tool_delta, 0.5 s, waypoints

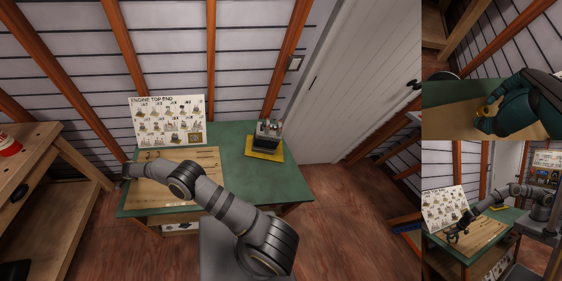R -395 723 374, 0 100 -1, -66 1 75, 13, tips 12 22 105, 13 57 105, 6 36 62. Base. Camera 746, 0 76 65, 100 0 0

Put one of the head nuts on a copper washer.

R500500500500500500490t500508500i500493501m500500500 B500500500
